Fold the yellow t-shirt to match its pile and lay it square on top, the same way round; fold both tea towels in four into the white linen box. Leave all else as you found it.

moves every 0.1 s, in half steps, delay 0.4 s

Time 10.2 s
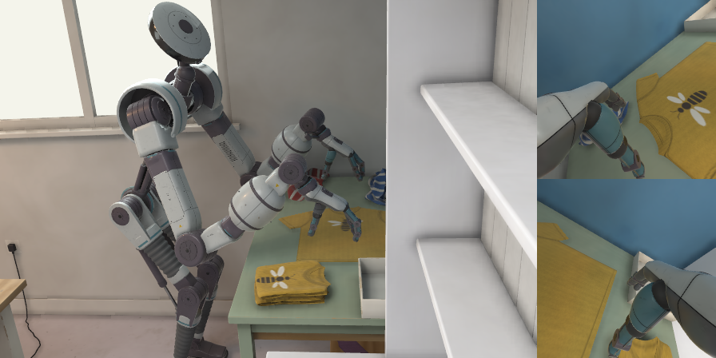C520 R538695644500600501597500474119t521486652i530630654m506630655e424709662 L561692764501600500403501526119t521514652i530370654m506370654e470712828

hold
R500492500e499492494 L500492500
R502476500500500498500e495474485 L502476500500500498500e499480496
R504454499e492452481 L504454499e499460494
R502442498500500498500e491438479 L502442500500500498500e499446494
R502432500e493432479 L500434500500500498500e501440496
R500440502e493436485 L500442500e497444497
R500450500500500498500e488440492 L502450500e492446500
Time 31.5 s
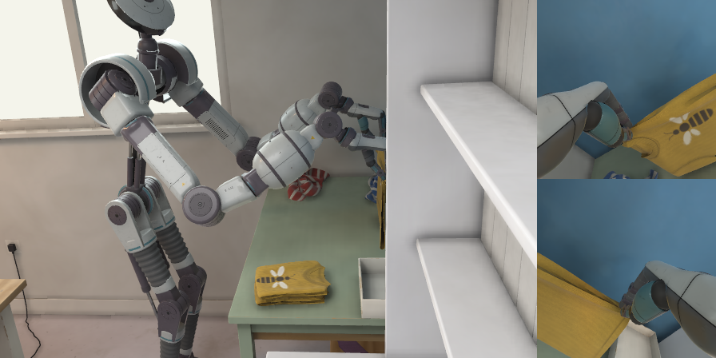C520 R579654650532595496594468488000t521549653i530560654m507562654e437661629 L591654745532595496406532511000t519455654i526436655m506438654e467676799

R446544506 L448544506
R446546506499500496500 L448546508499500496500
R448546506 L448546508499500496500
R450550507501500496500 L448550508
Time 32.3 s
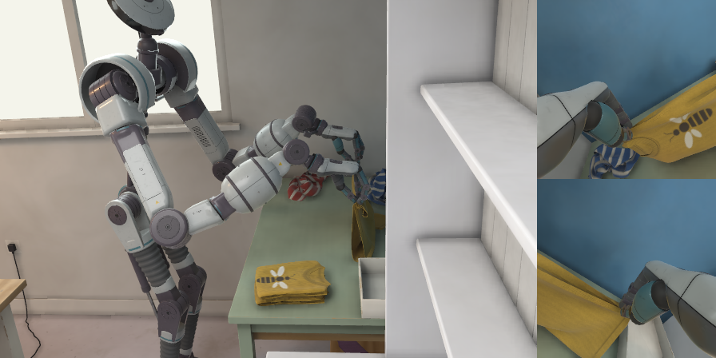C520 R557672653538593496592462488000t521549653i530560654m507562654e411676627 L569672748538593495408538511000t519455654i526436655m506438654e440689807

R452550505499500496500 L452552507
R454550506499500496500 L454552506499500496500
R458548505 L458546505
R462544504500500498500 L462542504501500496500e443506513
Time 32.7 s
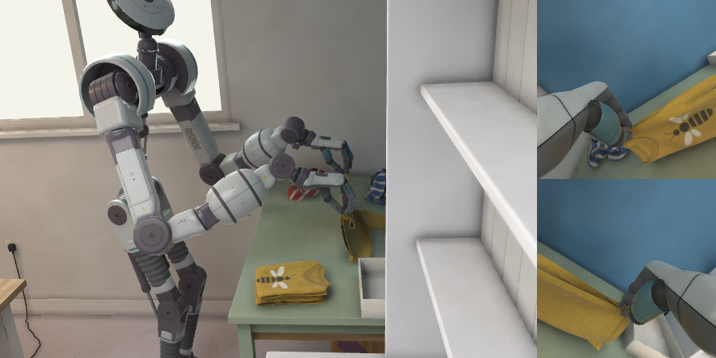C520 R547682654540591495591459488000t521549653i530560654m507562654e397681628 L559683749541591495409541511000t519455654i526436655m506438654e424693811

R470534503500500498500 L472534502e455504510
R478528503500500498500 L478530503e464502506
R490514502 L488514501e480500502
R496508501 L496506501e492500502
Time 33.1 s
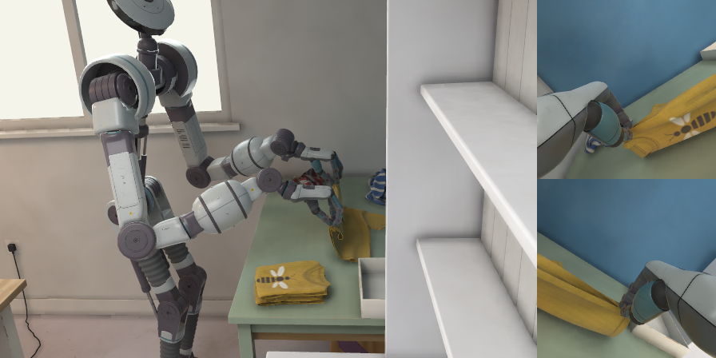C520 R538692656542590495590457489000t521549653i530560654m507562654e384685630 L550692750543590495411543511000t519455654i526436655m506438654e411695814

L500502500e498502500
Le500502500
hold
hold
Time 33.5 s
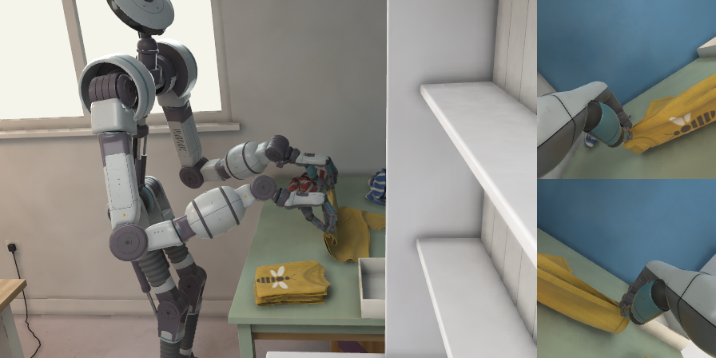C520 R535696656543590495589456489000t521549653i530560654m507562654e380685631 L547696751544590495411544512000t519455654i526436655m506438654e406695814

hold
hold
hold
hold
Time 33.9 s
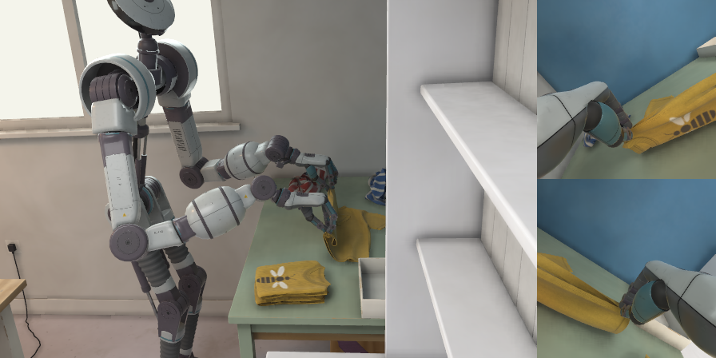C520 R535696656543590495589456489000t521549653i530560654m507562654e380686630 L547696751543590495411544512000t519455654i526436655m506438654e406696814

R488510503 L488510503
R475522506 L475522506
R461532509 L463532508
R455532508500500498500e449504503 L457530510500498498500
R453536509 L451534511
R451536511 L451536511
R449534511 L452536513
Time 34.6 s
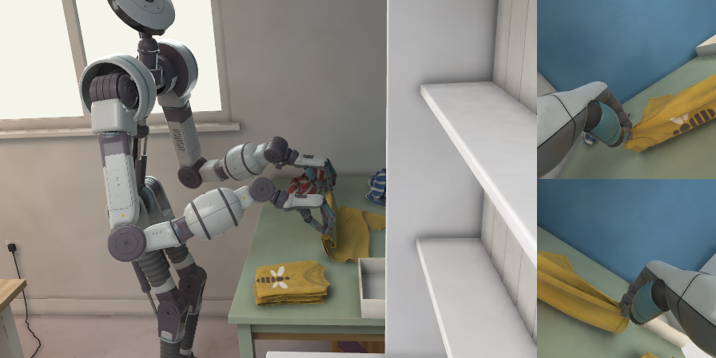C520 R532699657543590495589457489000t521549653i530560654m507562654e375687632 L543700751543590495411543512000t519455654i526436655m506438654e400696815

R449532511 L450534513498500500500
R447532512 L447530512e440488518
R447530512500500502500 L447528512
R451526511 L451526511500500502500
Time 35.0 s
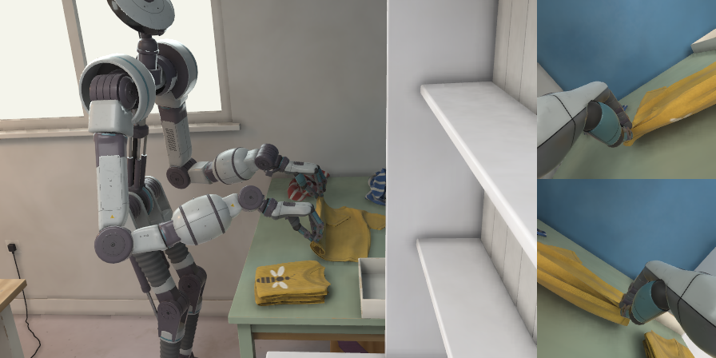C520 R521706659544590495589456489000t521549653i530560654m507562654e363687634 L533707753544590495411544511000t519455654i526436655m506438654e387695817

R457522510 L457524510
R465518508498500502500 L465518508
R473514506 L473512506500500502500
R484508502 L484506504
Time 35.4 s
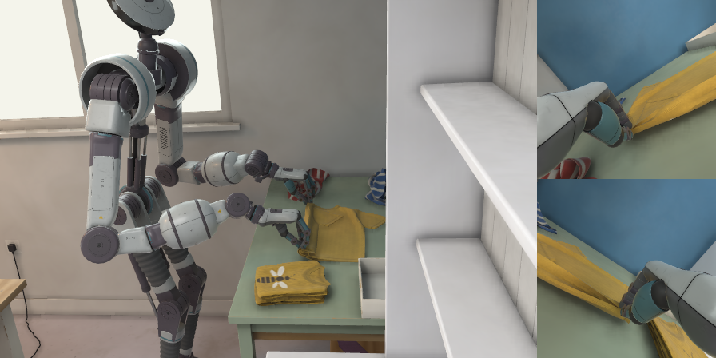C520 R510713661543590495589456489000t521549653i530560654m507562654e351687636 L522713756544590494411544511000t519455654i526436655m506438654e375692820

hold
hold
R502500500
Rt504529487m500491495
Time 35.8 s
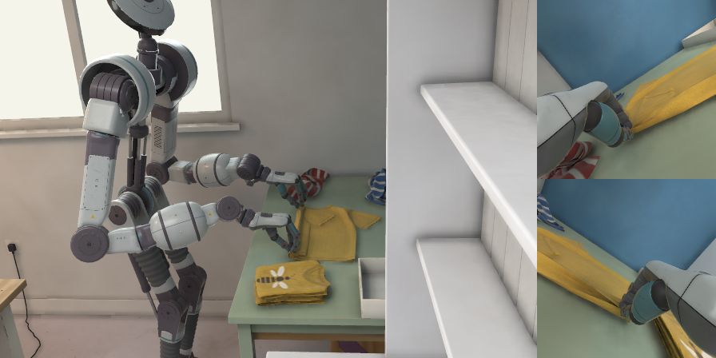C520 R503716663542590494590457489000t521549653i530560654m507562654e345687638 L516716758542590494410543511000t519455654i526436655m506438654e368691820

Rt503519492i499492496m499498497 Lt504478491i503512494m500501497
Rt501497499i500510501m499512500 Lt503498497i502493499m500487500
R500500500t500482501i501520501m500520501 Lt502513500i503482501m500480501
Rt501478502i500523500m500519501 Lt501517501i501482501m500484501
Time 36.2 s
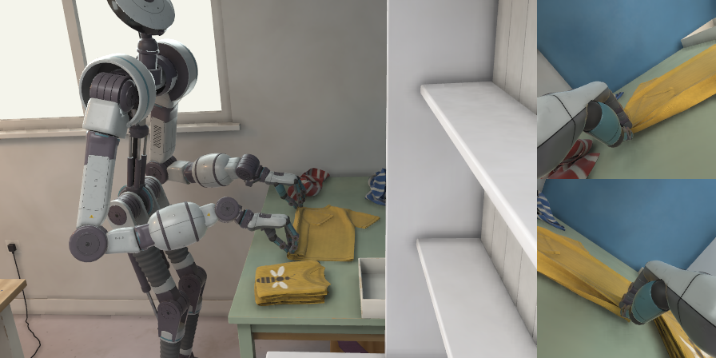C520 R503716663542590494590457489000t521549653i530560654m507562654e346687638 L515717758542590494410543511000t519455654i526436655m506438654e368691820

Rt500485501i500517500m500513501 Lt500516501i501484500m500487501
Ri499507500m500505500 Lt500506500i500494499m500494500
Lm500497500
hold
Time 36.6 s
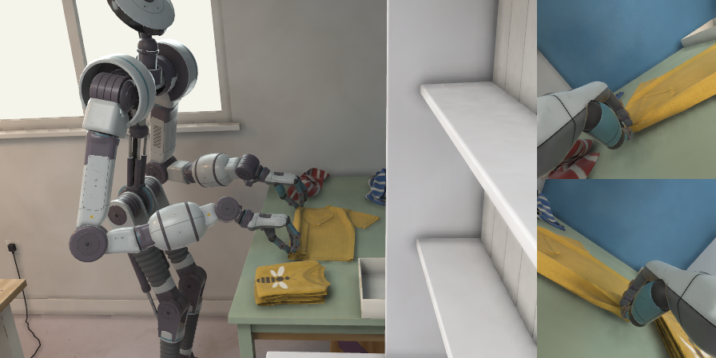C520 R503716663542590494590457489014t521540653i530574655m506577654e346687638 L515717758542590494410543511015t522459652i529424655m506423654e368691820

hold
hold
hold
hold
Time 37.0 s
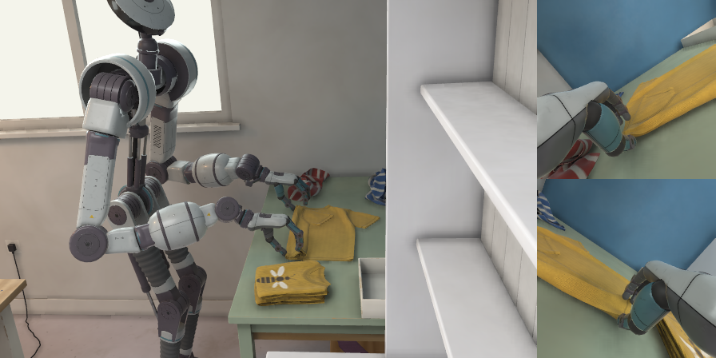C520 R503716663542590494590457489034t521531653i529585655m506585654e346687638 L515717758542590494410543511034t522470653i530415654m506415654e368691820

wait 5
R500498500 L500498500
R496486501500500502500 L496486501500500502500
R492470502501500504500 L492470502501500504500
R492454502501500506500 L492454500501500506500
R494446501502500510500e521488467 L494446499502500508500
R500442498503500512500e536488459 L500442500503500512500
R505444493503500514500e546488459 L506444501504500516500
R509448486502500516500e554488459 L512446499502500518500
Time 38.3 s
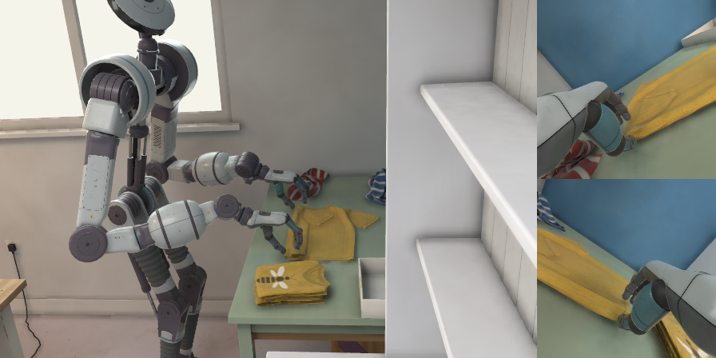C520 R502712663541591495591459489034t521531653i529585655m506585654e347686636 L514712758541591495409541511034t522470653i530415654m506415654e370691822

R514444478502500516500 L518444498502500516500
R515452476502500516500 L520452498501502514500
R515460474501500514500 L522460497503502514500
R514468478500500510500 L520468499503500512500
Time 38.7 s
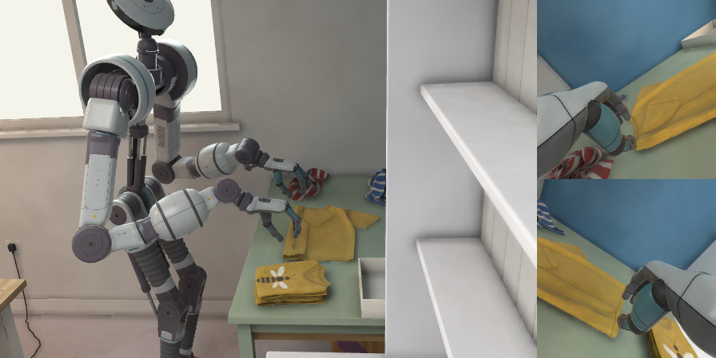C520 R502701663533594496594467488034t521531653i529585655m506585654e355684628 L514701758533594496406533511034t522469653i530415654m506415654e380692823

R513476483502500508500 L516476498500500508500
R506488490 L508486500
R501496496500500502500 L502494500500500502500
R498500500
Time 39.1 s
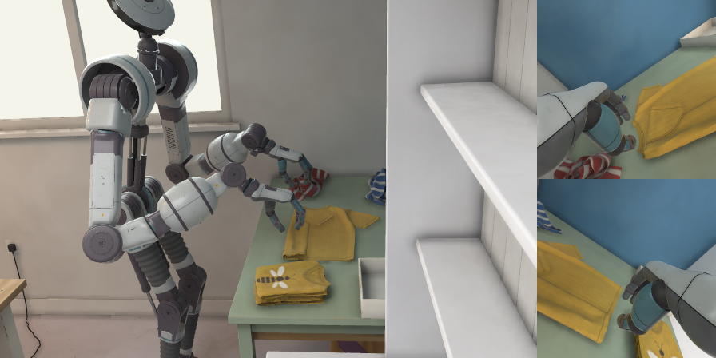C520 R504691658523597497596477488034t521531653i529585655m506585654e366681621 L518691758523597498404523512034t522469653i530415654m506415654e395694821

hold
hold
hold
R502502500 L502500500
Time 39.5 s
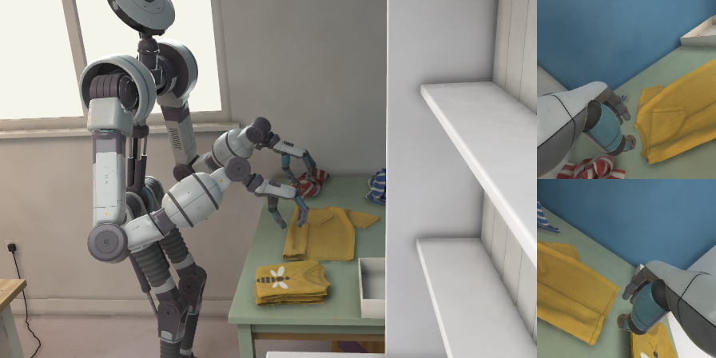C520 R505689656520598498597480487034t521531653i529585655m506585654e368680620 L519689758520598498403520512034t522469653i530415654m506415654e399694821

L502502502
hold
hold
hold
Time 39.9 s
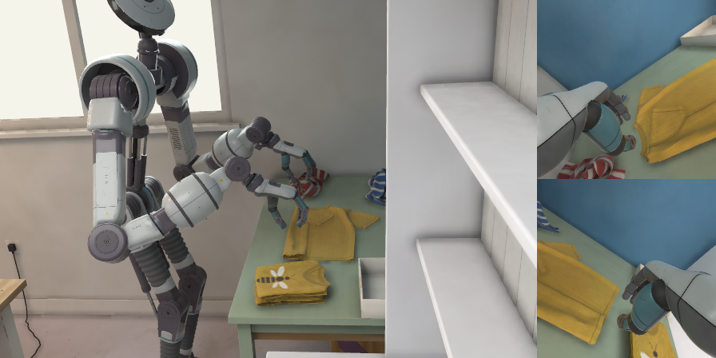C520 R506689656520598498597480488034t521531653i529585655m506585654e368680620 L519689758520598498403520512034t522469653i530415654m506415654e399694820

R510500498500492500500t500504500i500496500m500497500 L515500495500508500500t500497500i500502500m500503500e524494517
R521502495498482502500i500497499m500499499 L532500489500518502500t500495500i500504500m500505500e550488530
R535502492499474504500t501513497i500491498m500496499 L547500483503528503500m500504500e570482536
R541504491499470504500t500502500i500498500m500498500 L557502481503532503500i500501500m500501500
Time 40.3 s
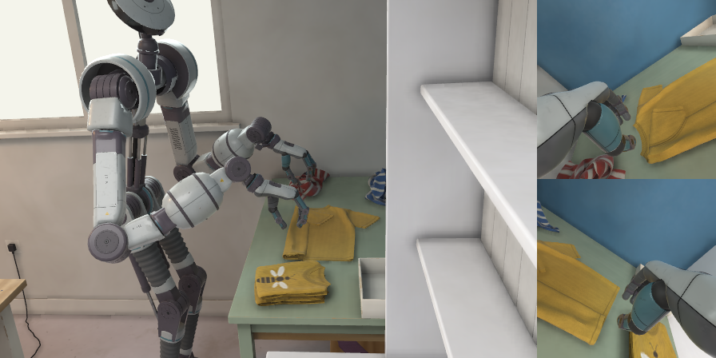C520 R506689656520598498597479488034t521531653i529585655m506585654e368680620 L520689758520598498403520512034t522469653i530415654m506415654e399694821

R541504491499470504500t501505499i500497500m500499500 L559504479501534504500t500490498i500506499m500503499
R538506494499468504500t501511497i500492498m500496499 L557504479501536504500t499501500i500499500m500499500
R539504493501468504500t500498500i500501500m500501500 L554502477501538504500t500495499i500504499m500503499
R539506493501468504500t499493502i500504501m500500501 L556502477501536504500t500504501i500498501m500499501
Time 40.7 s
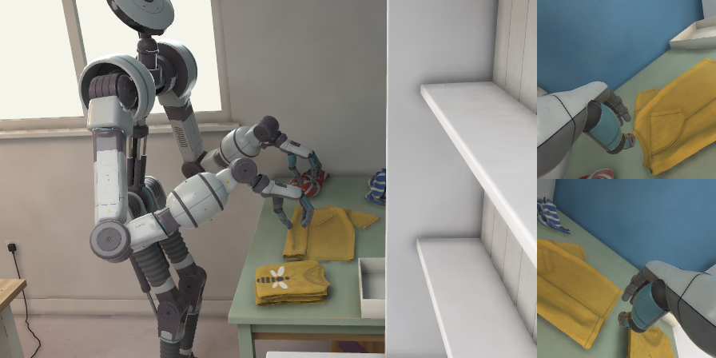C520 R512689655518598500598482504020t522540652i529578654m506582654e374674612 L528689755518598497406518529026t522465653i530418654m506419654e412691827

R541506493501468504500 L556506475499536506500t500503501
R540508495499468506500 L556506475499536504500
R540508495499468504500t500499500 L554506476501536504500
R538508496501468504500 L554508476501536504500
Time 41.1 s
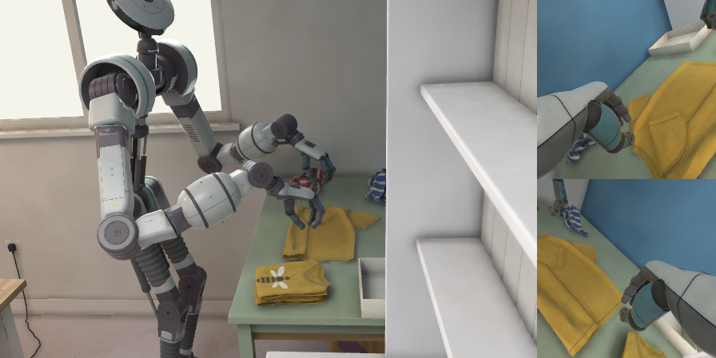C520 R520690653515599502595485526020t522539652i529578654m506581654e384667605 L540690750514599495416515552020t522461652i530421654m506421654e429685833

R538508496501468504500 L553508474501536504500
R538508497499468504500 L552508476501536504500
R537510500499468504500 L552508474501536504500
R537512500499466504500 L552510474501536504500
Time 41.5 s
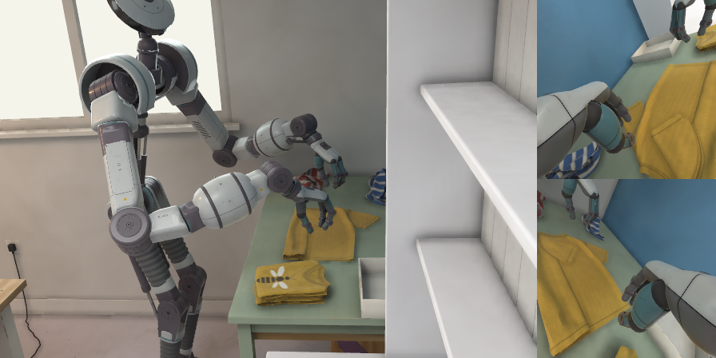C520 R528692653511599504587489548024t521535653i529580655m506581655e395662601 L551692745509599494432511572025t521464653i530419655m506419655e445678834

R537514500497466505500 L551512470502536502500
R537514502495466503500 L550514468502534502500
R538518506497466503500 L550520466502534502500
R538524506497466503500 L550524466504534501500
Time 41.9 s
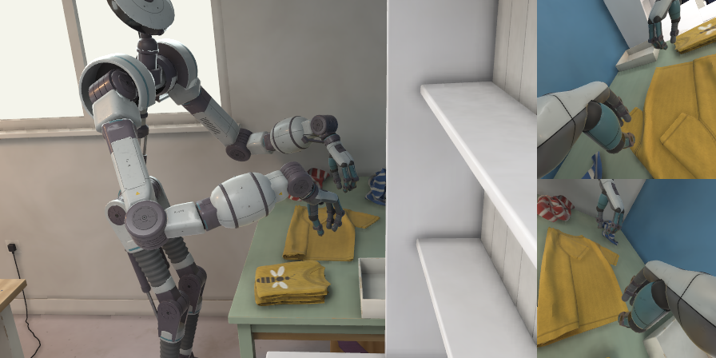C520 R535694652506600505573492567024t521535653i529580655m506581655e407658602 L561694739504600494452508588025t521464653i530419655m506419655e460671829

R539528508495466503500 L548528467504534501500
R537530508495464503500 L545530465504534501500
R532534507495464503500 L540536468504532501500
R528540508497466503500 L537540471504532499500
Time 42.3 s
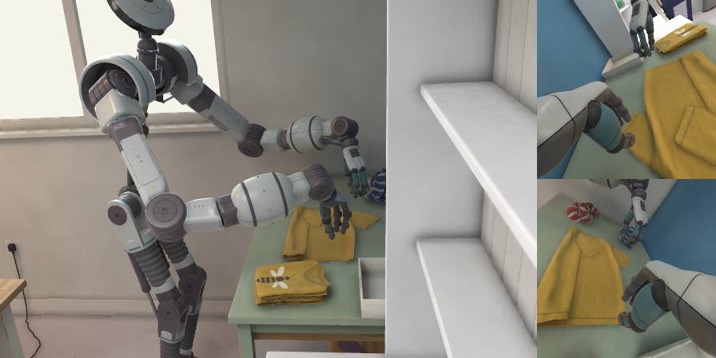C520 R543698653503600504554495584024t521535653i529580655m506581655e421655607 L572698733502600496476504597025t521464653i530419655m506419655e474665819

R524546507496470501500 L530548477504530499500
R519550504496476501500 L523552483502524500500
R513550503498484500500 L514552489502516500500
R509542502498488500500 L509544494502510500500
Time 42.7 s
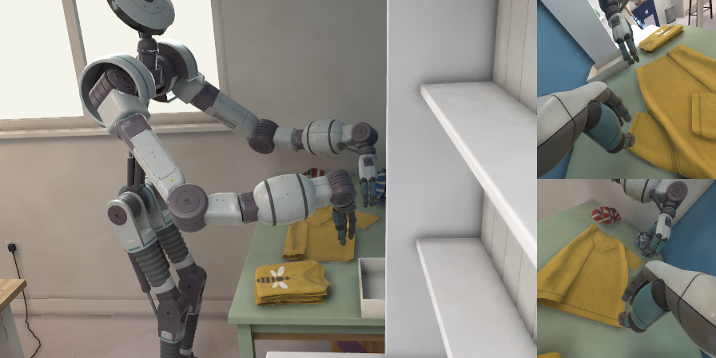C520 R550706655501600502531498595024t521535653i529580655m506581655e435652615 L580706726500600499500501600025t521464653i530419655m506419655e486657805

R504526501 L503524497502506498500
hold
hold
hold
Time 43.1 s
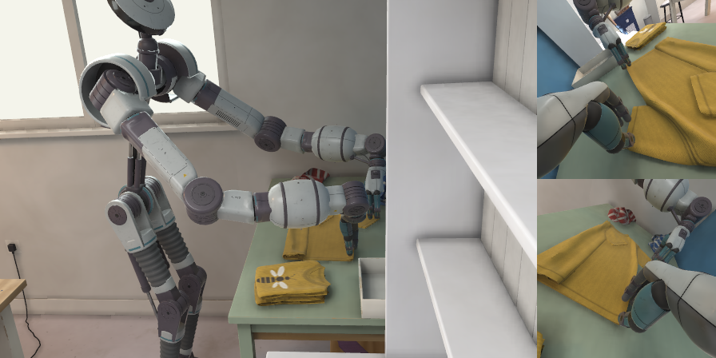C520 R553716655500600500517500598024t521535653i529580655m506581655e443651623 L584717723500600500514500599025t521464653i530419655m506419655e491652794

hold
hold
hold
R500502500 L500502500
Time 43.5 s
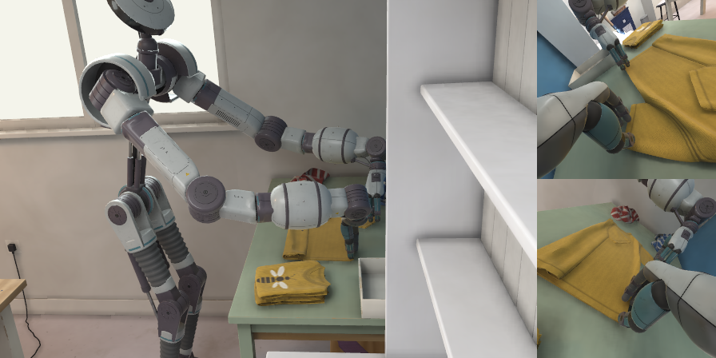C520 R553717656500600500517500599024t521535653i529580655m506581655e443651623 L584717723501600500515499599025t521464653i530419655m506419655e491652794

R498504500 L500506500
R498506500 L500508500
R500508500 L500508500
R502508500 L500506500
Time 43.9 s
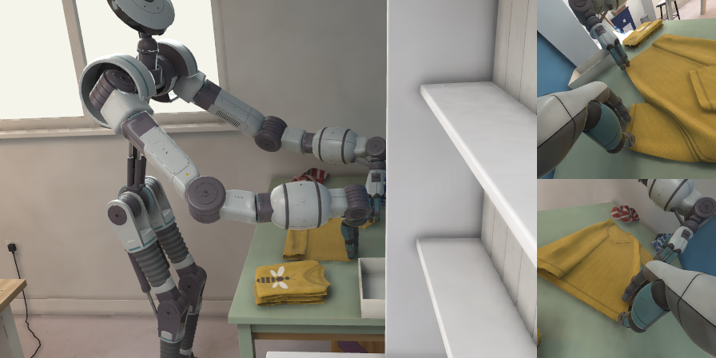C520 R553717655500600500517500599024t521535653i529580655m506581655e443651623 L584718723501600500515499599025t521464653i530419655m506419655e491652794

R500506500 L500506500
R500506500 L500508500
Ri501501500
hold
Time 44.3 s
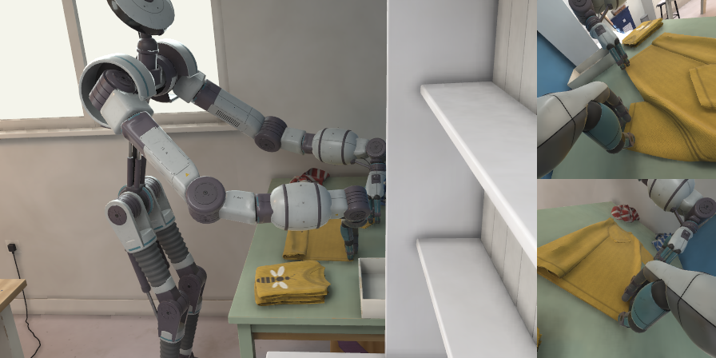C520 R553719655500600500517500599024t521535653i529580655m506581655e444651624 L584719723501600500515499599025t521464653i530419655m506419655e491653793

R500508500 L500508500500500502500
hold
R500506498i500502501
Rt501500500
hold
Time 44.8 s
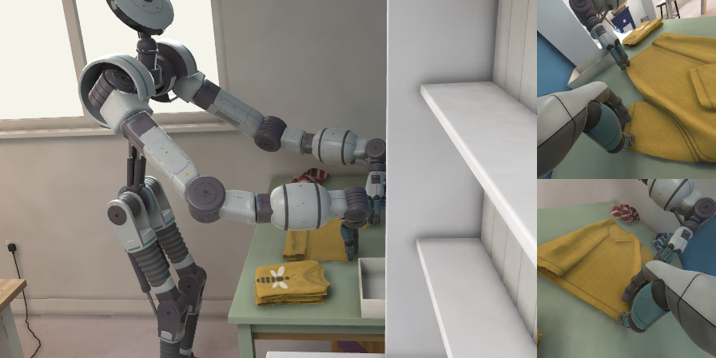C520 R553719656500600500517500599025t521535653i530580654m506581654e444651624 L584719723501600500515500599025t521465653i530420655m506419655e491652793

hold
Rt501502500i500498500m500497500 L500506502t500497500i500503500m500503500
Rt500505500i500495500m500495500 Lt500494500i500505500m500506500
Rm500495500 Li500505500
R502504498t500504500i500495500m500495500 L502506500t500495500i500506500m500506500
Rt500504500i500495500m500495500 Lt500495500i500505500m500506500
R502506500t500504500i500494500m500495500 Lt500495500i500506500m500506500
